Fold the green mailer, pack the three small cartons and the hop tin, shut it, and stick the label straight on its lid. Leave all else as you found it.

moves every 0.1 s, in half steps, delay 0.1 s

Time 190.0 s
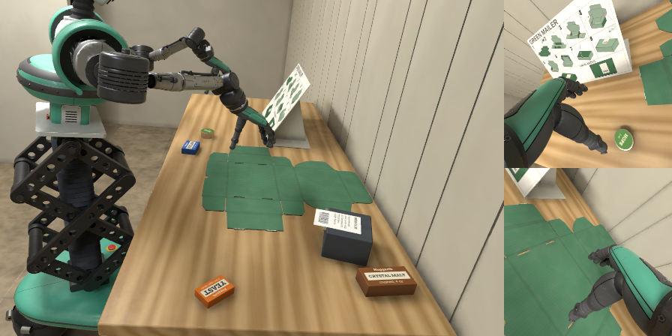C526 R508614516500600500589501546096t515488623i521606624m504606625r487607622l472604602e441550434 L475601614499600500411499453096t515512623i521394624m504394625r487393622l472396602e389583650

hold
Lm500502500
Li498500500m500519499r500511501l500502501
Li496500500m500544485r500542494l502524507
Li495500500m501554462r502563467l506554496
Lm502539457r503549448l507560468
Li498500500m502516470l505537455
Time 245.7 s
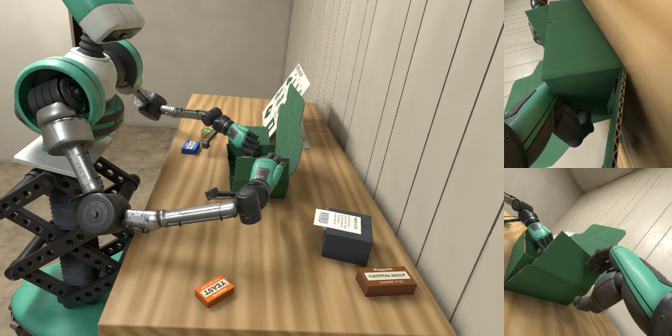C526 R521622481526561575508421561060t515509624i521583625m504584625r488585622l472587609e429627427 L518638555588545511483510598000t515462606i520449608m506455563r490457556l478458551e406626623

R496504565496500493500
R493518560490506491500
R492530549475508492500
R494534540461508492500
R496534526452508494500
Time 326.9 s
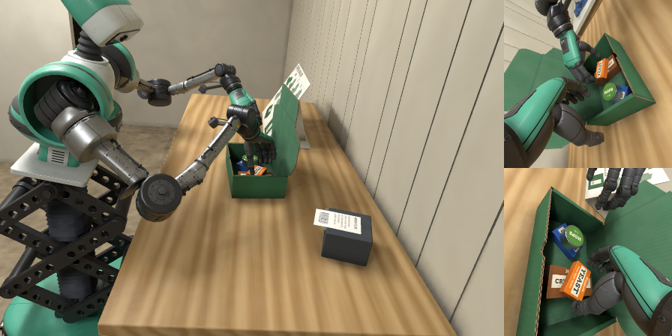C526 R515629515520598493535499594080t515499624i521594626m504594626r487591622l473592608e458616431 L505617559540592499471514595072t515497625i521410625m504409626r488409621l473409609e414609618

R499438421508466483500
R507464390512456478500
R510482383514452475500
R507494421509468482500l499500500
R503498470504488493500
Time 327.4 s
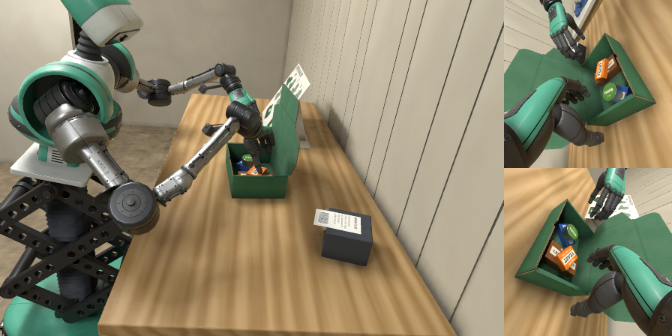C526 R517617491538592513499486599087t515496624i521597626m504597626r487598622l473598606e448612410 L505617559540592499471514595072t515497625i521410625m504409626r488409621l473409609e414609618

hold
hold
hold
hold
R500502498
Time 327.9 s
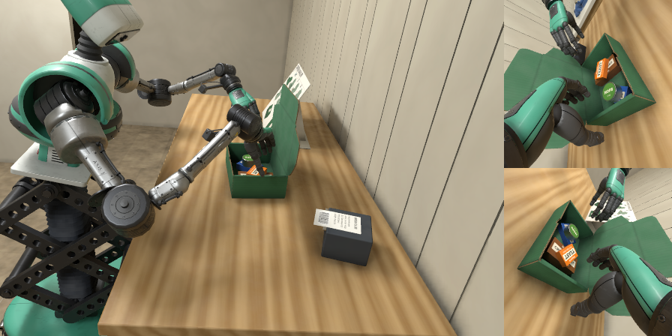C526 R517617491538592514498486599087t515496624i521597626m504597626r487598622l472598606e448612410 L505617559540592499471514595072t515497625i521410625m504409626r488409621l473409609e414609618

hold
hold
R498500500
hold
hold
R499484489496494474500t500506500i500495500m500495500r501496500l501491504 L495486511512506476500t500495500i500504500m500505500r500504500l499502501
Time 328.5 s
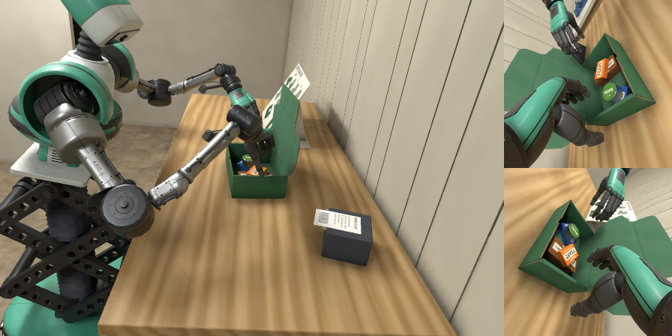C526 R517617491538592514499486599087t515496624i521597626m504597626r487598622l472598606e448613410 L505617559540592499471514595072t515497625i521410625m504409626r488409621l473409609e414609618

R498470477492488449500t500512500i500489500m500489500r501490500 L493470521522512452500
R495464472491486436500t500503501i500499500m500499500r500494500l500497501 L490462524527514441500t500498500i500501500m500500499
R498466473493484436500t500510500i500496500m500498499r500494500l500498501 L492466525527516441500t500491500i499505500m500502499
R514472479498478440500t500503500i500496500m500496500r500498500l500499500 L508472527522520444500t500498500i500501500m500501500
R532476485503472445500t500501499i500497500m500495500r500497500 L527478525515528448500t500493500i500504500m500504500
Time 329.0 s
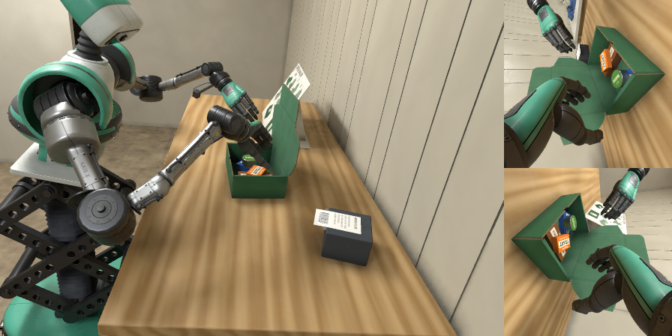C526 R518609485574565516482496598069t515507625i521590626m504591625r488589622l473589609e436612399 L504609565576565508487504599060t515489625i521416625m504413625r488413621l472411609e399606625

R554484491508464452500t500499500m500499500 L548484524506538452500t500504500i500498500m500500501l500498499
R565488495513458458500t500509500i500496500m500498500 L560488525500542457500m500499500
R566492500512462470500t500501500i500499500m500499500 L561492519500538467500m500499500
R556496506507470481500t500503500i500499500m500498500 L555494510499532479500
R549496512502474490500t500496500 L549496504500526492500l499498499
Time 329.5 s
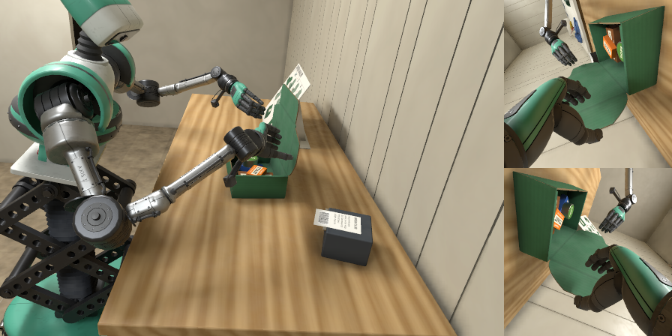C526 R533604485582533547451499587061t515511625i521586626m504586625r488587622l473589609e441617407 L518604570592533481520500598063t515492625i521414625m504414625r488413621l473413610e406614618

R539498516501480496500 L542500498500518498500
R518500527500502500500 L526500478502498500500
R495502538498526501500 L508500461502476500500l499497499
R479498536498542500500 L492498459500458500500l499496499
R472496530500550500500 L484498465500450498500
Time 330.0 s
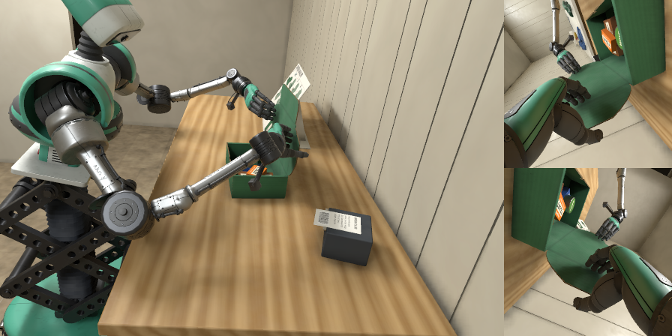C526 R539604492583532546452500588063t515508625i521586626m504586625r488587622l473589609e444617411 L526604565593532482519500598064t515493625i521414625m504414625r488413621l473414610e411615616

R472498528502550499500 L482496465500450498500t500498500
R476496529502548499500t500506500i500499500m500499500r500496500l500495500 L484496463499452498500t500495500
R478496530502546499500t501516500i500495500m500497500r500495500e494548548 L488496464497452497500t500491500
R484494523502536499500t501526499i500491499m500495499e495546552 L490496473497464497500t499488500
R491496510502518499500t502526498i500492499 L495496486499482498500t500487500
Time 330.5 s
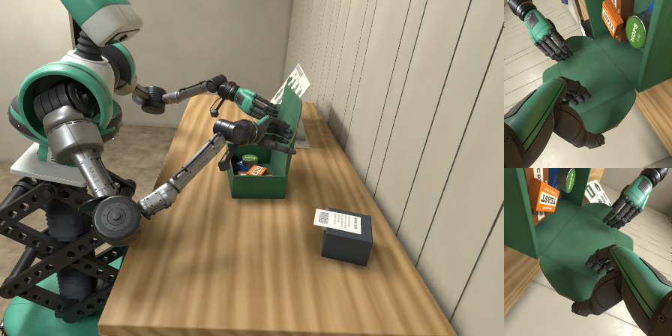C526 R534604496595531509490501599068t514501624i521584626m504584625r488583622l473584609e441622413 L523604559593531521479499598070t514500624i521414625m504414625r488413621l472410609e410618614

Rt501498500i500505500m500503500r500504500l500503500 Lt501489501
Rt500489501m500505501 Lt501490501
Rt500486501 L497498495498500500500
R498498501t500493500 Lt501494500
Rl500501500 Lt501496500
